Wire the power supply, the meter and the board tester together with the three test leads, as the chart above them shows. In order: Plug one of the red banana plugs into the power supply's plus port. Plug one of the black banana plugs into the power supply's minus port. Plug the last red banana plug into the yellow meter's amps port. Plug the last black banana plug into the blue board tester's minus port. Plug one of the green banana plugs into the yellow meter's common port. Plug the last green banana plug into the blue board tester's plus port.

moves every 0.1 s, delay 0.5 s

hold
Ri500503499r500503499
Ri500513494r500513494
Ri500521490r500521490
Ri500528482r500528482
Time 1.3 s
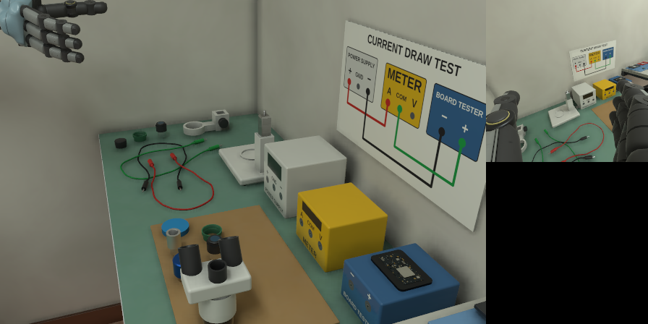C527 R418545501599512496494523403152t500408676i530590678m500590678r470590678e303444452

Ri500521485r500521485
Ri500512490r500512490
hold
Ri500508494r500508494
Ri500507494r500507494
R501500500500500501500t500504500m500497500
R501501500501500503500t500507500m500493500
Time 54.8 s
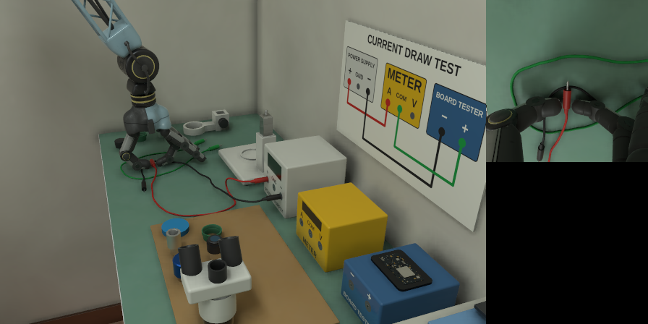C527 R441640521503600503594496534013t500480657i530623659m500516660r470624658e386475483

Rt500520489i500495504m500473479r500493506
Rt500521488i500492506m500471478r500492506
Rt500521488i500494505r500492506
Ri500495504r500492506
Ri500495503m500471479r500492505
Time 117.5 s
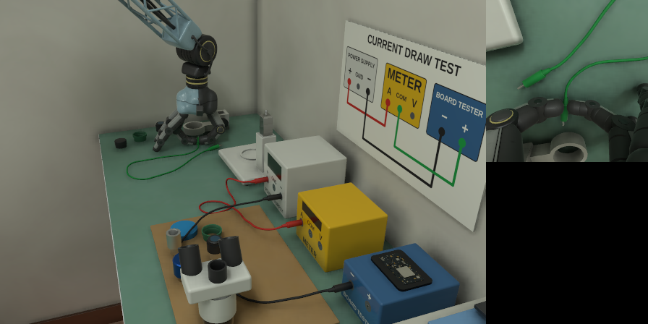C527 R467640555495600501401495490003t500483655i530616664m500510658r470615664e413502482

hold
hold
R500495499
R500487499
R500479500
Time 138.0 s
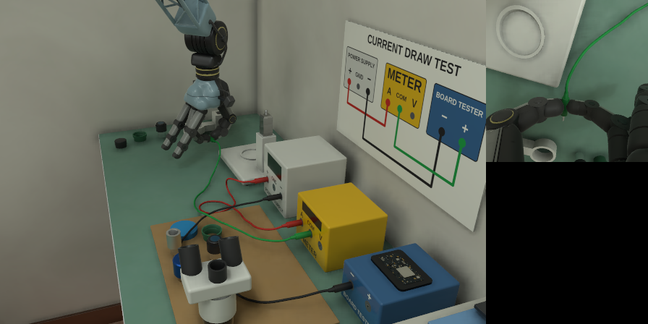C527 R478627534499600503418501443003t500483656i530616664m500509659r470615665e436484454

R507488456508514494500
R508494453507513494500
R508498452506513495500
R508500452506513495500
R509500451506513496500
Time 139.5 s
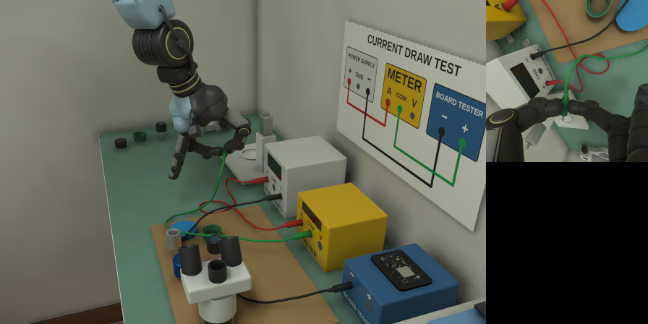C527 R491609470536590524407533516003t500483656i530616664m500509659r470615665e420443427

R519500454502513503500
R520499454502513504500
R520499454502513506500
R520500456502512507500
R521500457502512508500e516505456
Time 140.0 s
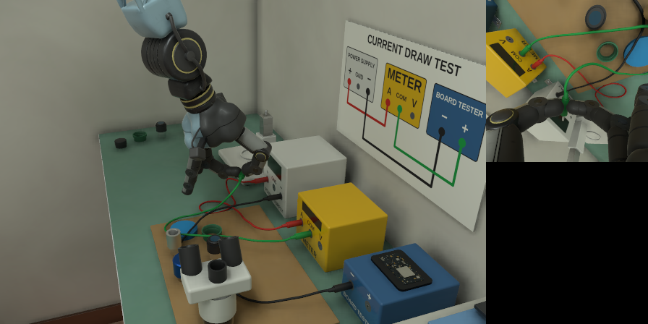C527 R500609445539590517413530540003t500483656i530616664m500509659r470615665e426442416

R521500457503512509500e515507456
R522499458503512510500
R522500457503512511500
R523502457504512512500
R522508458504512512500
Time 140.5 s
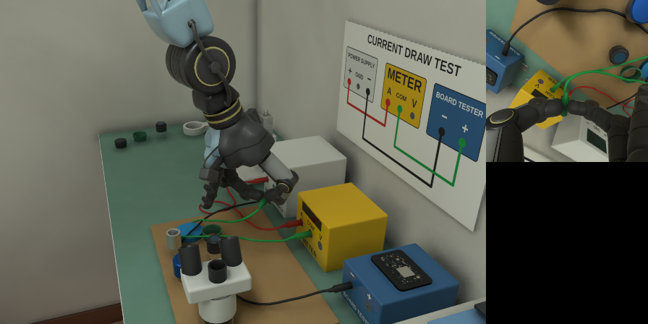C527 R509609423536593512422522558003t500483656i530616664m500509659r470615665e434443396

R521513460504512512500
R519519465504512513500
R517525468505512513500
R514529474505511511500
R511530480504509509500e521536487
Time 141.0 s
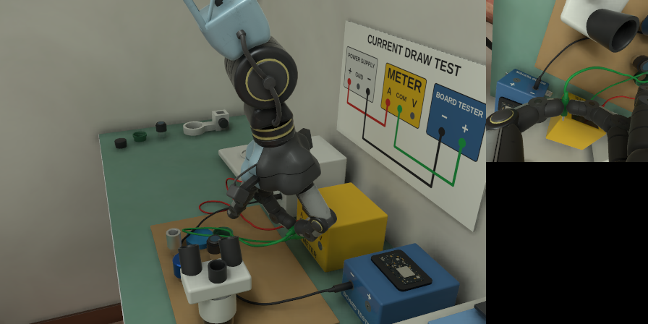C527 R521609399519597511436504577003t500483656i530616664m500509659r470615665e442448374

R508526486502507507500
R506522490501505505500
R503515493501503502500
R501509496
R500504499500500500500
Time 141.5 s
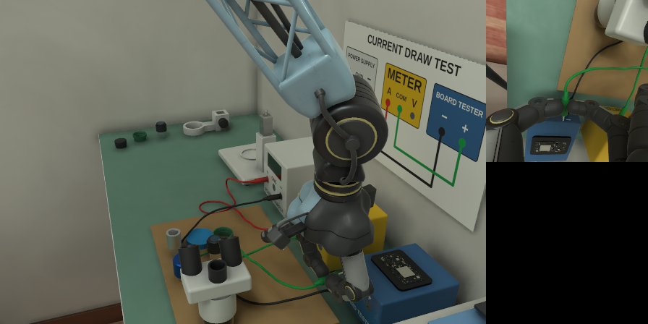C527 R530620381500598518455484588003t500483656i530616664m500509659r470615665e453466358

hold
hold
hold
R502499501
R504499502500501500500
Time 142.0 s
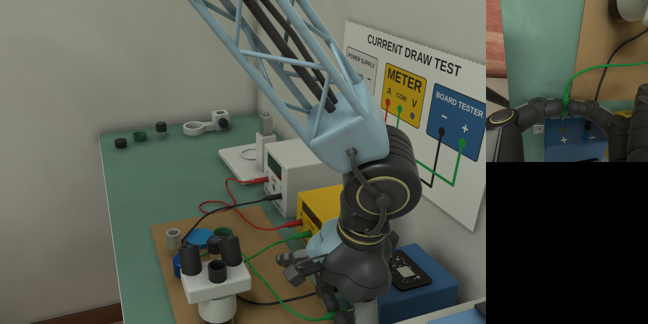C527 R533630376493597522464478591003t500483656i530616664m500509659r470615665e459477355

R507499503
R508499504
R508500504
R508500504500501500500
R508499503
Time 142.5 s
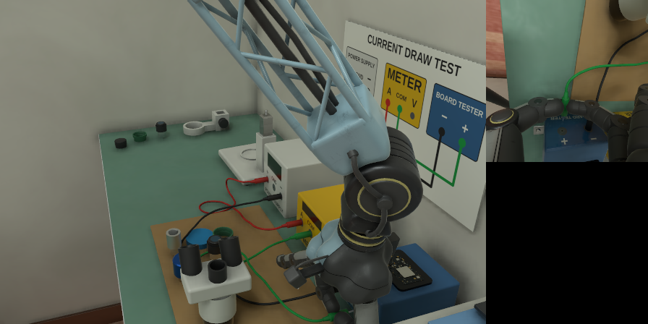C527 R533630376493597521464478591003t500483656i530616664m500509659r470615665e460478356

R508499503
R509500503
R509500503
R510499503
R511499504
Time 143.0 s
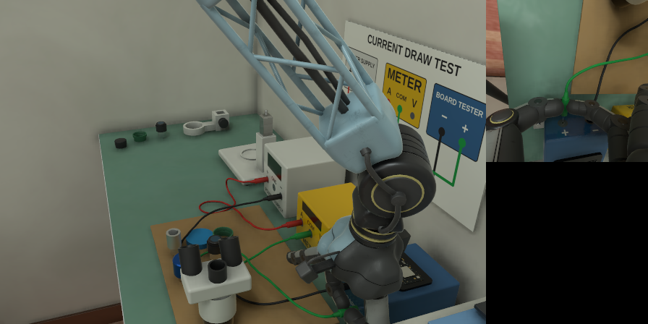C527 R537630378493597521466477591003t500483656i530616664m500509659r470615665e461480357

R511499504
R510499504
hold
hold
R506498502
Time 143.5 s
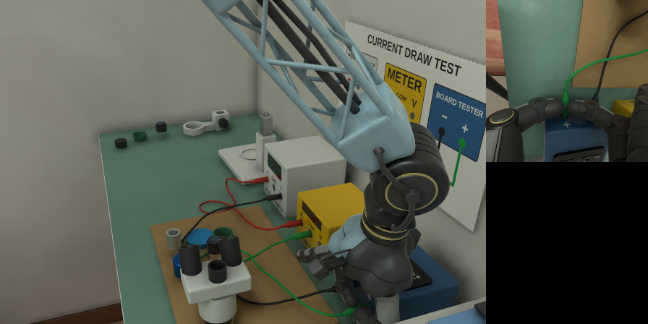C527 R541630379493597521466477591003t500483656i530616664m500509659r470615665e463483358

R505498502
R502499501
R500499500500499500500
R499499500
R498499500
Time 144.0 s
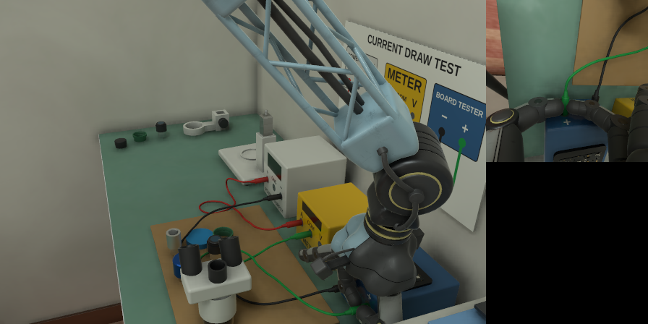C527 R542630379493597521466477591003t500483656i530616664m500509659r470615665e463484359

hold
R498499500
hold
hold
Rt500509495i500501500m500484491r500502499
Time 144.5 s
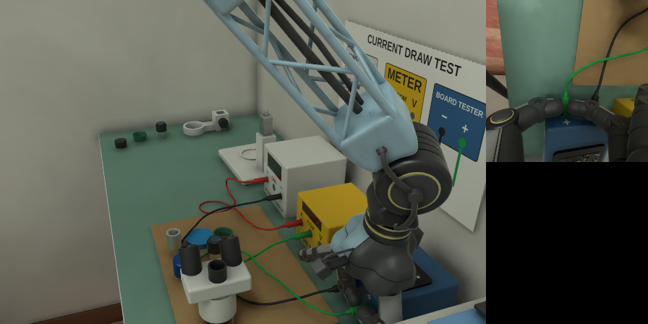C527 R542630379493597522466477591003t500483657i530616664m500509659r470615665e463483359

R499499501t500500499m500499500r500501500
Rt500499500m500501500
hold
Rt500499500i500499501r500499501
Rm500501500
Rt500495500i500500501m500505500r500501499
Rt500491501i500504496m500512500r500505496
Ri500507494m500510500r500507494
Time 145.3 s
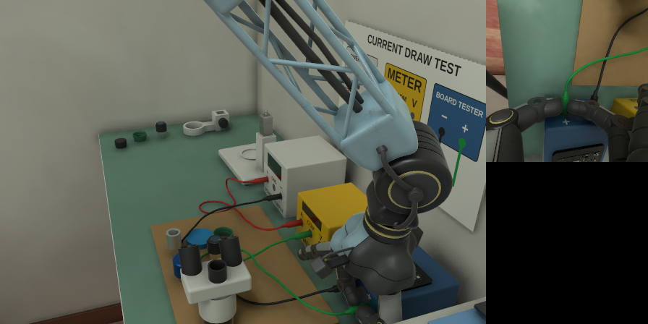C527 R542630379493597521465477591004t500482657i530616664m500509660r470616664e463483359

Rt500497500i500505495r500508493
Rt500501500i500505496m500502500
Rt500503500i500505496r500505496
R499497499
R499494498i500505496r500505496
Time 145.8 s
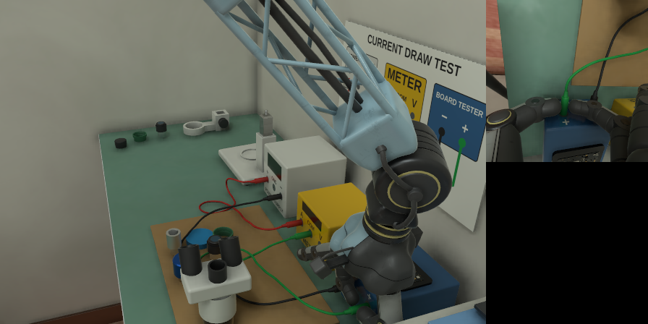C527 R541630379493597521465477591013t500478657i530616664m500515660r470616665e463483359

R498490498500499499500i500504497r500502498
R496488500500498497500r500502498
R494484502499497494500
R492481505497496491500
R490479510496494487500
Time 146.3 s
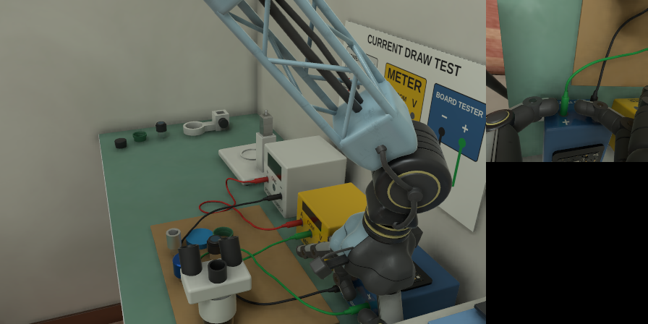C527 R541629379493597521465477591022t500476657i530621660m500521660r470622660e462482358

R489478513495492484500r500504496
R488478516494490482500
R487480520492488481500
R486482525491487481500
R484484528491486483500r500504496
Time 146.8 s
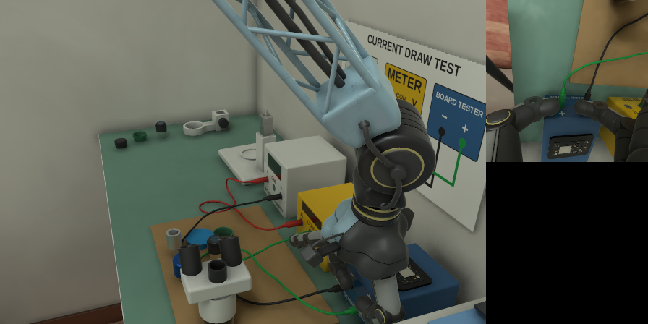C527 R539623379500598520460482590021t500476658i530624658m500521660r470622660e458473358

R482487531491484486500
R480491535491482489500
R479494539492481492500
R478497541494479496500
R477500542496478499500
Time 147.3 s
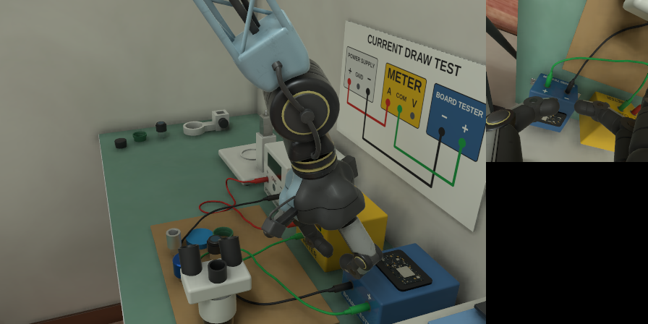C527 R534612388529595510442509581021t500476658i530623658m500521660r470622660e446453369

R477501543499477500500
R477502543501477500500
R479504539503478499500
R482507534504481499500
R486508528504484499500
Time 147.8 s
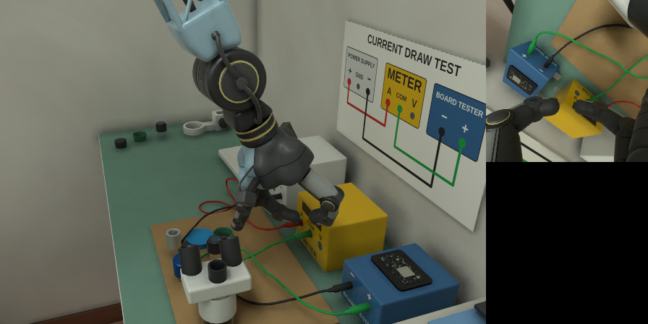C527 R524607407543590510422531555021t500476658i530623658m500521660r470622659e437445390

R488508522504488498500
R492507515503492498500e510510485
R495506508502495499500e508508489
R498505502e505506493
R499503501501499500500e502503497
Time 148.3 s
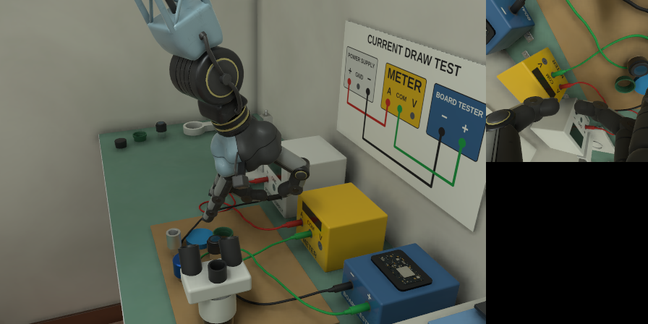C527 R513609429538589526408533521021t500476658i530623658m500521660r470622659e439446384

Re501502498
hold
hold
R501505500
R501510501
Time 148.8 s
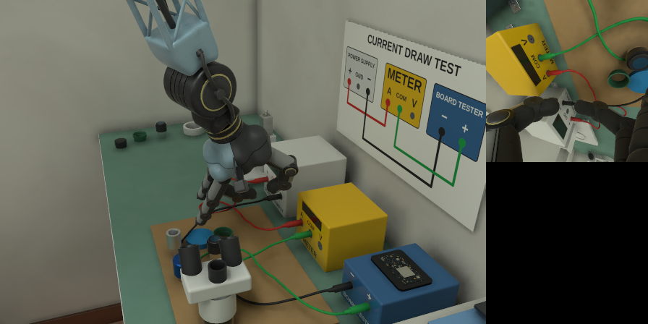C527 R509613436535587534407534510021t500476658i530623658m500521660r470622659e443450379

R502516502
R501519503
R501517502
R501512501
R500507500
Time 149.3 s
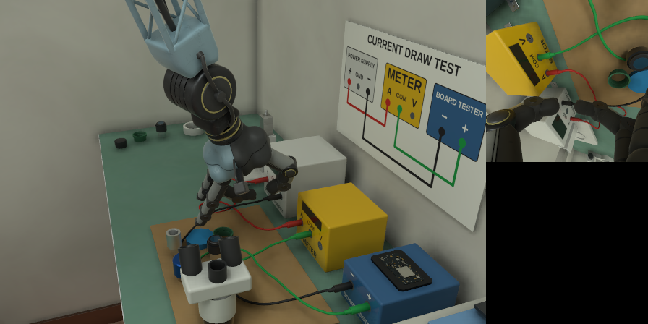C527 R509613436535587535407534510021t500476658i530623658m500521660r470622659e443451379

R500505500
hold
hold
hold
R500501500
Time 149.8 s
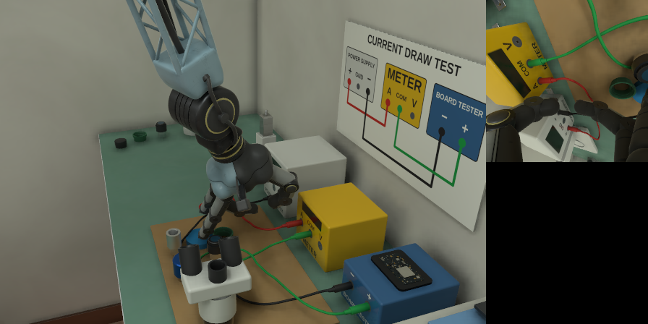C527 R510621437535587535406534510021t500476658i530623658m500521660r470622659e448456383

hold
R500501500
Ri500502498
Ri500505495
Ri500502498
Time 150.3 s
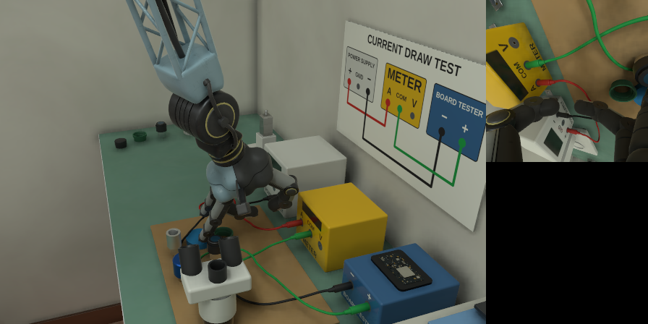C527 R510623437535587535407534510021t500476658i530624658m500521660r470622659e449457384

R499500500i500504496
R498500502i500502498
R496500505i500502498
R493500508
R491500510
R491500511i500501498
R491500511
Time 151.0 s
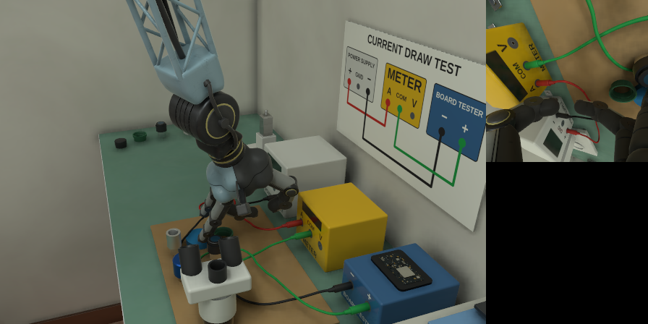C527 R510623437535587535406534510021t500476658i530624657m500521660r470622659e449457384

R492500510i500504496
R494500508i500504495e498499508
R496500505
Ri500505494
R500500500i500505494
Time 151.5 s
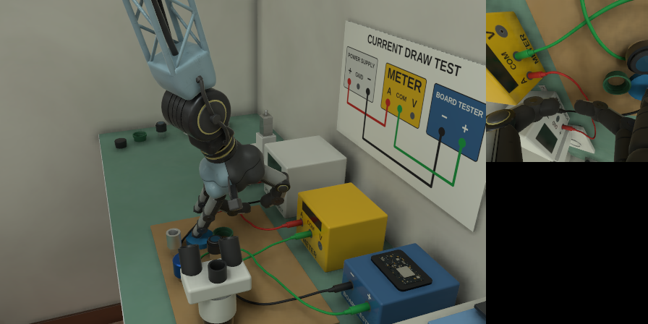C527 R506623442535587535406534509021t500476658i530623658m500521660r470622659e448456389

Ri500506493
Ri500507492
Ri500508491
Ri500509490
R500498500501501499500i500509489
R499495498501503498500i500509488
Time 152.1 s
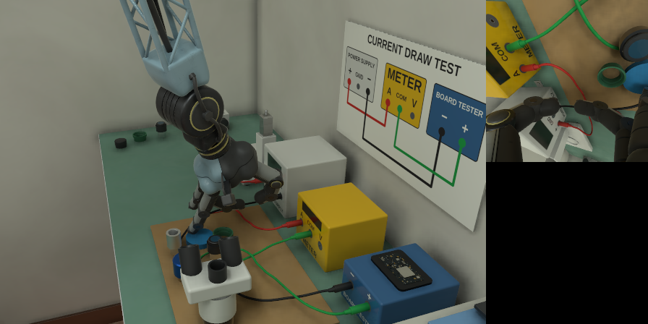C527 R503623444535587535406534509021t500476658i530622659m500521660r470622659e447456392

R499493495502505497500i500509488
R498491491503508496500i500509488
R498490484504511494500i500508489
R497489480505513493500i500505493
R497489478505514492500i500498502
R497491475505515492500i500496504
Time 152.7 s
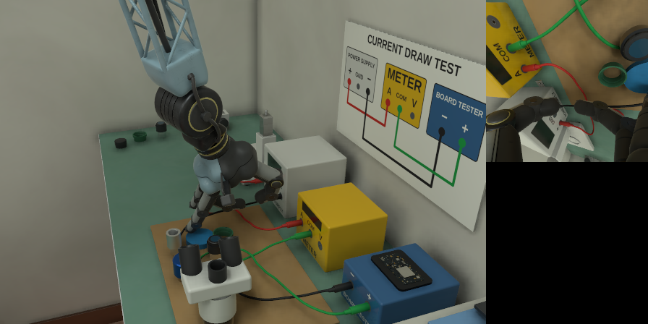C527 R504622444537586535407535512021t500476658i530627655m500521660r470622659e446455393

R497491476505515492500i500496504e499499502
R496493477505514492500e502501500
R495495477505514493500
R494497478505513493500i500502498
R493497479505513493500
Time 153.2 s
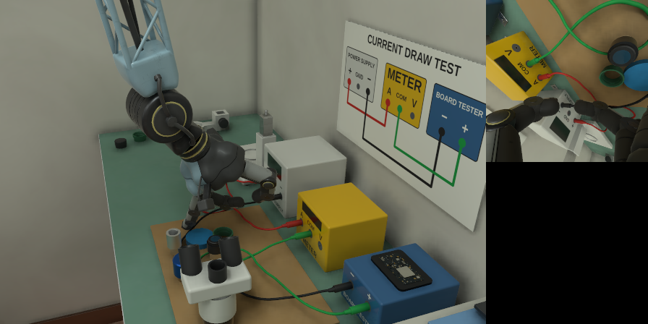C527 R503617436552579532416543532021t500476658i530630651m500521660r470622659e441451398

R494498479504512493500
R495499481504511494500
R496500484503509495500
R498500486502507496500
R499501491501504498500
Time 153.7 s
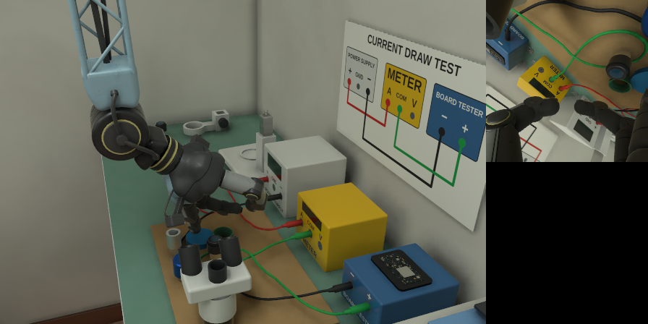C527 R501613423569568524433549556021t500476658i530623658m500521660r470622659e442451399

R501501495
R501501497
hold
hold
hold
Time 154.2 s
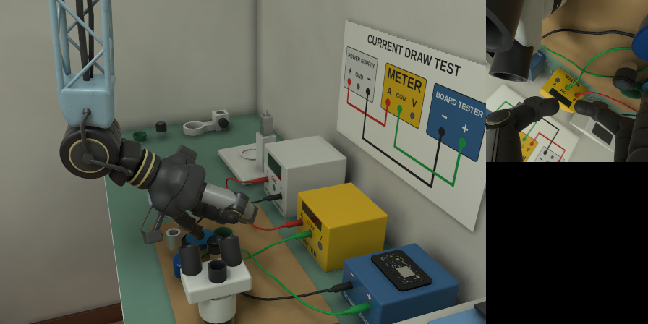C527 R498613414579560514449550570021t500476658i530623658m500521660r470622659e445456399

R501501499
R501503499
R501505498e505506496
R501507498
R501507498
R501507500
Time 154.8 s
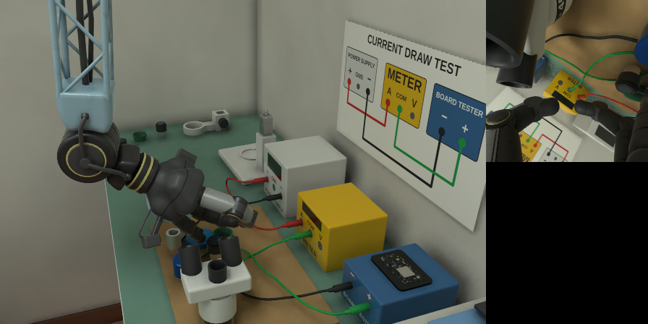C527 R499613412579559513451550571021t500476658i530623658m500521660r470622659e446456399

R501505502
R502503505i500502498
R502501508
R502501510
R501500510i500503497
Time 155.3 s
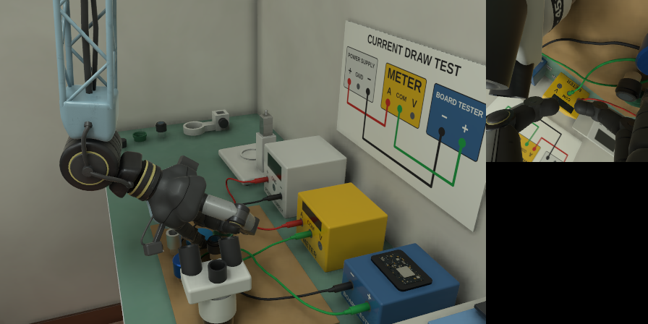C527 R499616411579559513451550571021t500476658i530623658m500521660r470622659e449459398

R500500509i500504496
R499500509
R499500509
R499500507i500505495
R499500505i500505494
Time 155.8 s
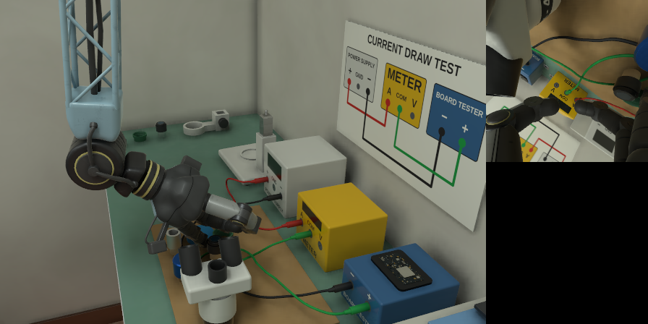C527 R500617414579559514450550571021t500476658i530622659m500521660r470622659e449460400

Ri500506494
Ri500506493
Ri500506493
Ri500506492
Ri500507492
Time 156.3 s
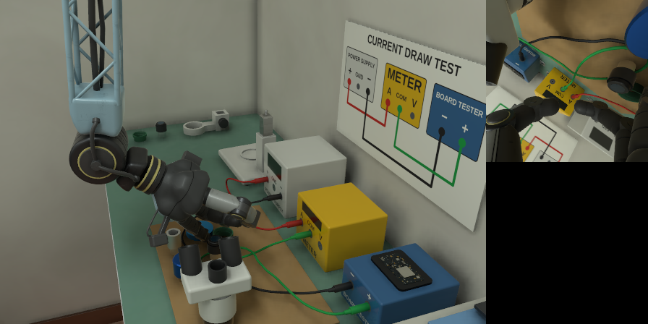C527 R500617418579559514450550571021t500476658i530622660m500521660r470622659e448460404

R500500499i500507491
R500499498i500508490e501500495
R499496497i500508490
R499493496i500509489
R498488497i500502497
R497485499i500499501
R495486505501500502500
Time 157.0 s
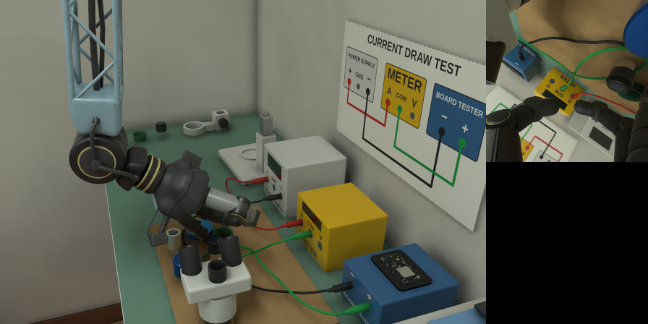C527 R500617418579559513451550571021t500476658i530623658m500521660r470622659e448461404

R494489513502500504500
R492494523502501508500e484483503
R490500531503501511500
R489505536504500513500
R491508536504500515500
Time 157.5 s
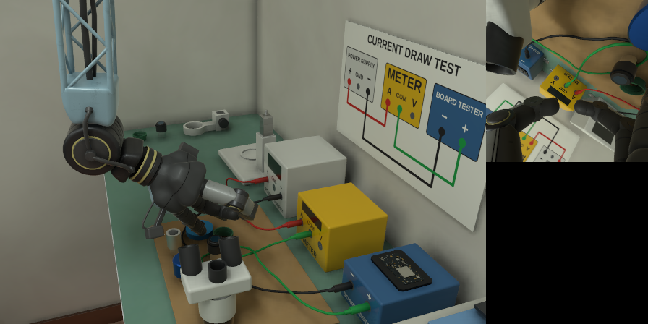C527 R499612417579559514450550571021t500476658i530624658m500521660r470622659e445456402

R491512533504500516500
R492515530505501517500e501501496
R493517528506501518500
R494517526506500518500
R494517525505500517500
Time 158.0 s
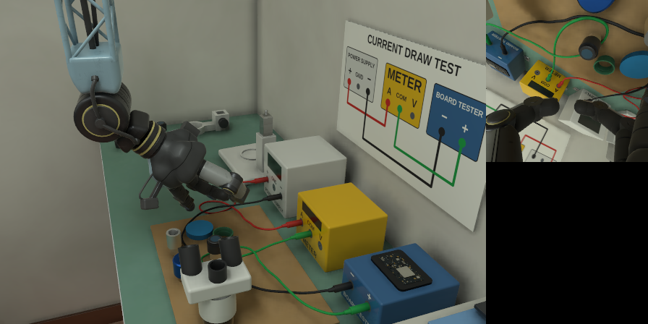C527 R495611430570569516445539574021t500476658i530623658m500521660r470622659e438449404

R494516523504500515500
R496511517503500511500
R497507510502500507500
hold
R499501502501500501500
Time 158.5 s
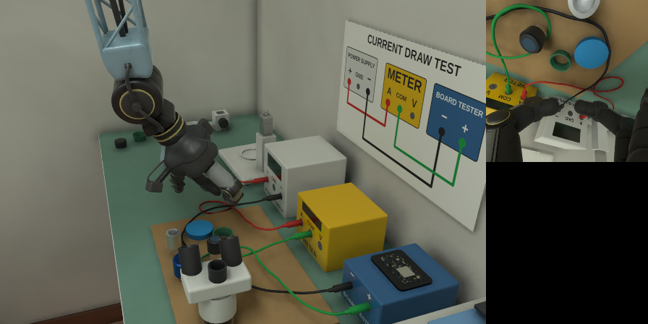C527 R489620447544586523437511577021t500476658i530623658m500521660r470622659e439449404

hold
hold
R500503501500499501500
R498506503500498502500
R496512506500497503500
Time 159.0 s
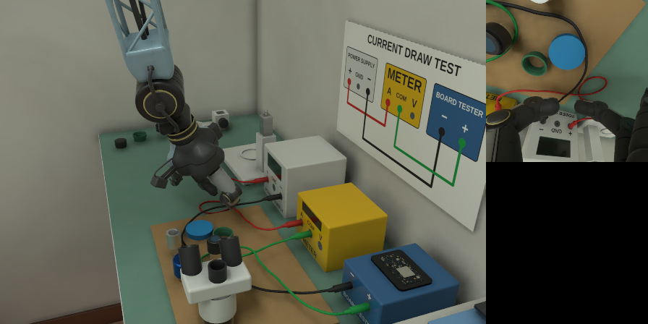C527 R488625454532591527437500578021t500476658i530623658m500521660r470622659e442453403

R494516508500497504500
R495518507500498504500
R497517504500498503500
R498515502
R499513501
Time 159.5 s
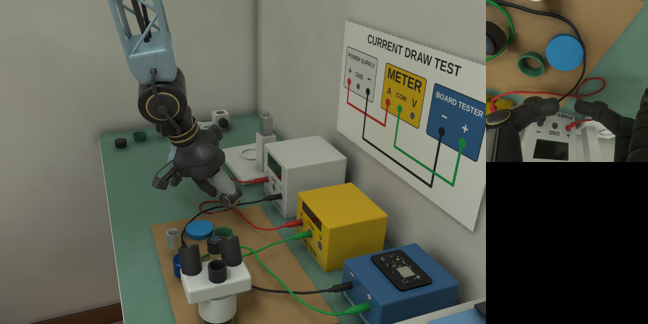C527 R487626455530591528435498576021t500476658i530623658m500521660r470622659e443454402

R499510500
R500506500
R500503500
hold
hold
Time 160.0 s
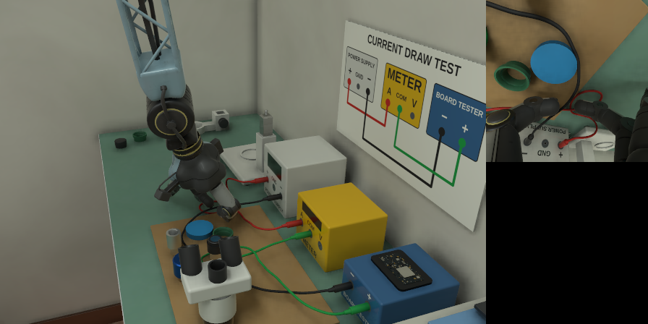C527 R485635458524593528433495574021t500476658i530623658m500521660r470622659e449462404

hold
Rt500503500m500497500r500503497
Rt500505500m500495500
Ri500502498
Rt500504500m500495500
Rt500503500m500495500
Rt500503500i500502498m500495500
